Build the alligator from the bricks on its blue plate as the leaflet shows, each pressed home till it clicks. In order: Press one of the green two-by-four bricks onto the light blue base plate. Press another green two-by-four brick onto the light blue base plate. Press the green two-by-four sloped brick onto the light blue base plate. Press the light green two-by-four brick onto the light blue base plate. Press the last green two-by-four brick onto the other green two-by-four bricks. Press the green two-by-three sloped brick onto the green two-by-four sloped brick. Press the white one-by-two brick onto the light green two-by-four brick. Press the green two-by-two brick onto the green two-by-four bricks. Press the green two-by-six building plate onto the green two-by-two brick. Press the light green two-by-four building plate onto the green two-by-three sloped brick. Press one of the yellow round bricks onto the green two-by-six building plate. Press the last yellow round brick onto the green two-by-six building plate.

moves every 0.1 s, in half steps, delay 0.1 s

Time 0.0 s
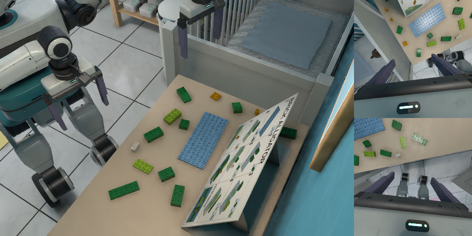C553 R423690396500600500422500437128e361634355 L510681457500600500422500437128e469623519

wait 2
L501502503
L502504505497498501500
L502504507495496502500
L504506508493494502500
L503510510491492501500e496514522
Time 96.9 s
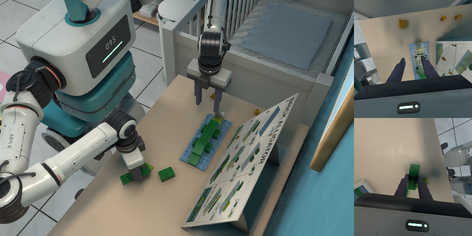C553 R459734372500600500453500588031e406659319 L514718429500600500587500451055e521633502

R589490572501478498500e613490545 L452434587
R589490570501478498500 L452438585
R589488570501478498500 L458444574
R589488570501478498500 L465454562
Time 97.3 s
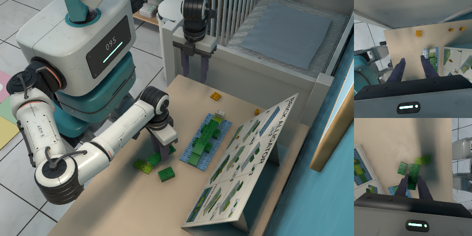C553 R479731388499600499439500579031e433657329 L504703448501600499587498451055e515626522

R589490570501478498500 L475466546
R589490570501478498500 L484478533
R589490570501478498500 L492490516
R588492568501478498500 L497498503
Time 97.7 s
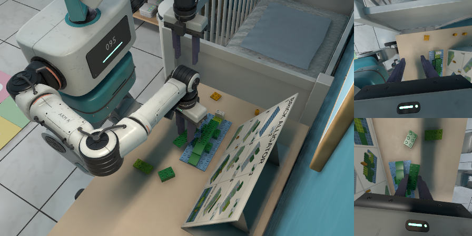C553 R501728405499600500425499566031e456657351 L498695459501600499587499451055e511626534

R581494563501478498500
R573500556501478496500
R557508542501482496500
R539516527499488497500
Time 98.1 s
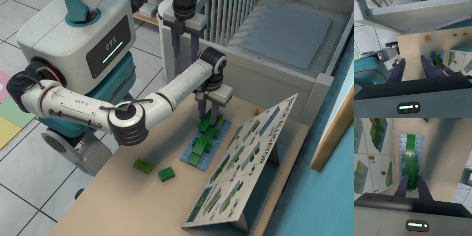C553 R518727419499600500415499552031e466658368 L498695459500600500587500451055e511626533

R521516512499494497500
R508512503
L500500500
R499502497
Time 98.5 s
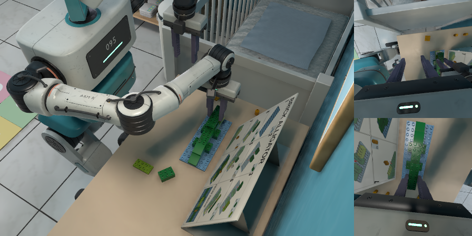C553 R522730422500600500413500549031e467660371 L498695459500600500587500451055e511626533

hold
hold
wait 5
R501504498
R501508498
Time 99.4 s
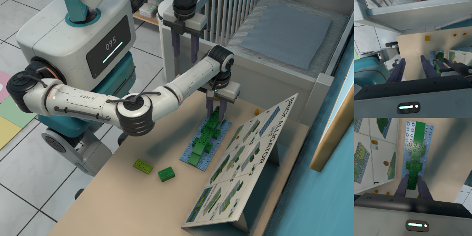C553 R522730422500600500413500549031e467660371 L498695459500600500587500451055e511626533

R500510500
R500510500
R500510500
R500508500
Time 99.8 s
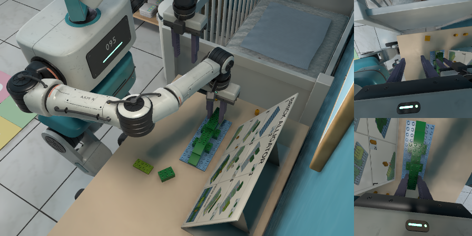C553 R522732421500600500413500549031e467661371 L498695459500600500587500451055e511626533

R500506500
R500506500
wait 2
R500514500
R500524500
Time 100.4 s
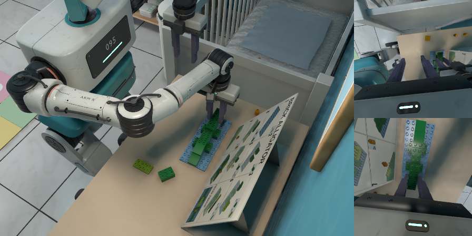C553 R522733421500600500413500549031e467661371 L498695459500600500587500451055e511626533

R500530500
R500534500
R500532500
hold
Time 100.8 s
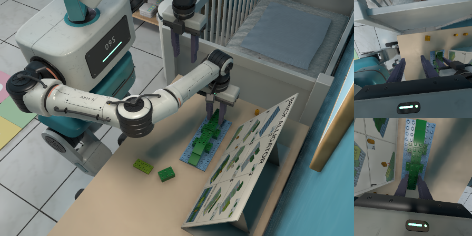C553 R522734422501600499413501549031e467662371 L497695459501600500587499451055e511626533

hold
R500516500
R500504500501500503523
R500500500
R500500500500500500500
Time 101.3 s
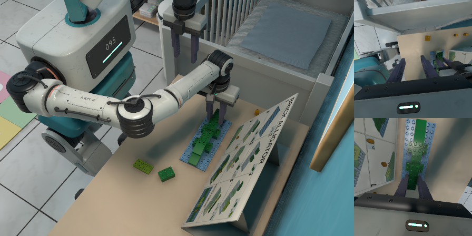C553 R522734422500600500413500549031e467662371 L498695459500600500587500451055e511626533

hold
hold
hold
hold
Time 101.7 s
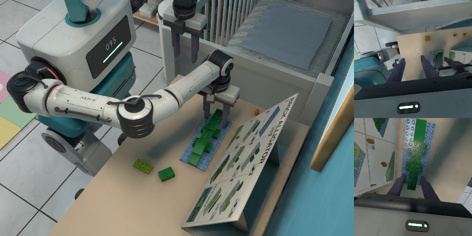C553 R522734421500600500413500549054e467662371 L498695459500600500587500451055e511626533

hold
R500486500
R496470499
R481460487
R458462474500496500500
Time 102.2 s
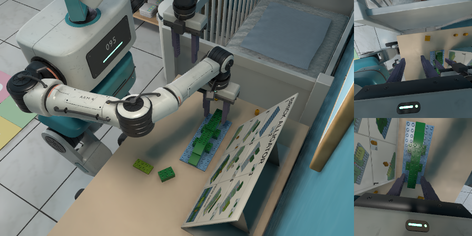C553 R520728420500600500413500549054e466659369 L498695459500600500587500451055e511626533

R431476456502482501500
R410492442501462503500
R401502437499442502500
R401508437499428502500
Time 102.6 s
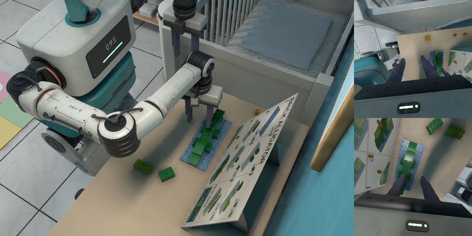C553 R502725409501600500403501523054e455657350 L498695459500600500587500451055e511626533

R401510437499422502500e431500420
R399510438499422502500
R399512438499422502500
R401514437499420504500
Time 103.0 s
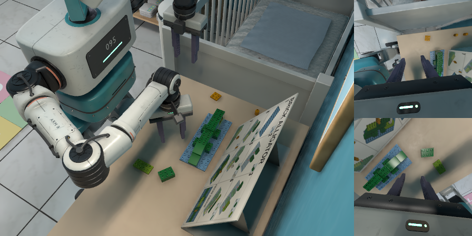C553 R483727397501600500404501472054e443657336 L498695459500600500587500451055e511626533

R408514442499420504500
R418516449499424504500
R440522461499438504500
R461524473499456502500
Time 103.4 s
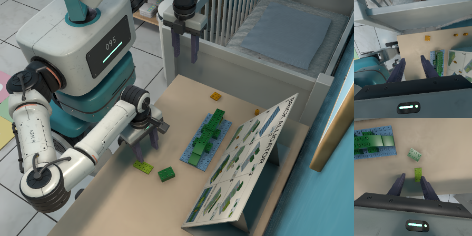C553 R464730385501600500435500424054e423660324 L498695459500600500587500451055e511626533

R481520489499476502500
R494514498
hold
hold
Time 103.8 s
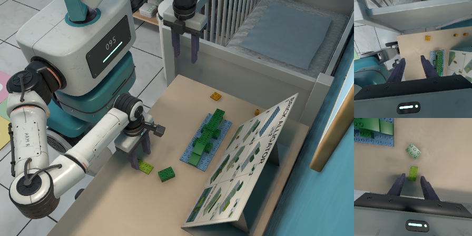C553 R460734383500600500448500415054e417662322 L498695459500600500587500451055e511626533

R501500498
hold
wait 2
R500522500
R500542500
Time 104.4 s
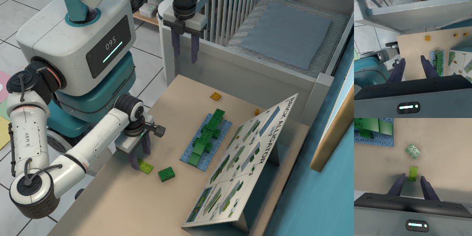C553 R460735383500600500448500415054e417662322 L498695459500600500587500451055e511626533

R500546500e499516497
R500538500
R500526500
R500514500
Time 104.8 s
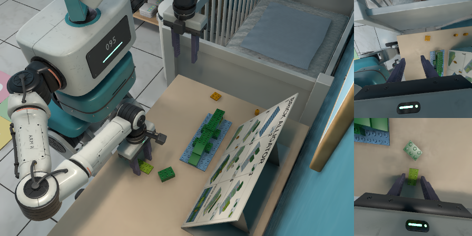C553 R460744383500600500448500415054e417667322 L498695459500600500587500451055e511626533

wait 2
R500500500
hold
R500500500500500500460
R500500500500500500460
R500500500500500500460
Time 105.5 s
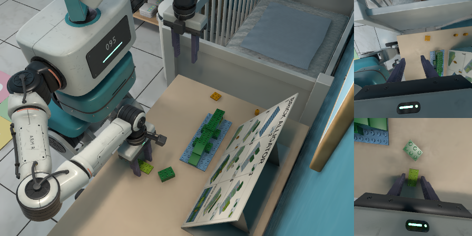C553 R460745383500600500448500415053e417667322 L498695459500600500587500451055e511626533

R500500500500500500460
R500500500500500500490
R500500500500500500490
R500500500500500500490
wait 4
R500486500 L512506496500524500484
R504470501500502500500 L527512489500550500500
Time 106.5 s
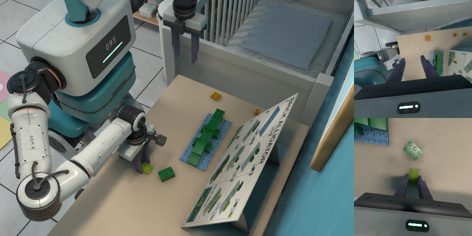C553 R460745383500600500448500415031e417667322 L498695459500600500587500451055e511626533

R519460507500518500500 L547520483500574500500e518522485
R539454516500538500500 L562528475500592500500e522526480
R566458528500558500500 L580536467500600500500e528532470
R589466536500572500500 L592540463498602499500
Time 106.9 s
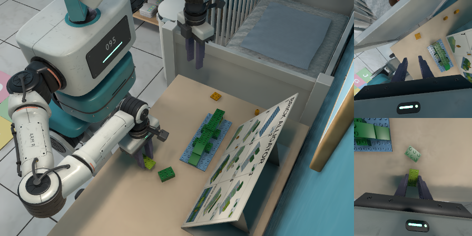C553 R464737384500600500436500423031e421663323 L507699455500600500550500413039e515631530

R598474540502576501500 L596544462498602499500
R600478540501578498500 L599544461499600497500
R602482541499578497500e573486556 L598542459499600497500e522528451
R600484540499578497500e568484560 L597542460499602497500e518524449
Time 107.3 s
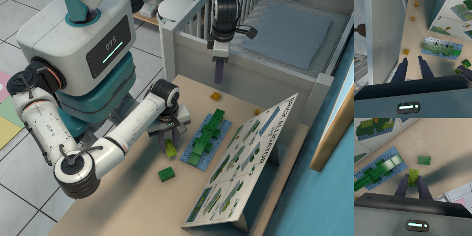C553 R488730394499600500402499478031e444660337 L531710446499600500465500406039e522641518

R593488538501578496500 L599544461499602497500
R584492532501574496500 L599544461497602497500
R564502523499560497500 L595542460497600497500
R543512516499544497500 L593540461499598497500e507530426
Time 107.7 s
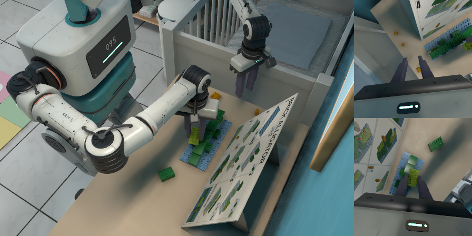C553 R508727402499600500406499535031e456659350 L552720437499600500409499458039e526650505

R523514508501524498500 L585540465499596497500
R506512500 L575540468499596497500
R501508498 L558538474499582497500
L541532481497560497500
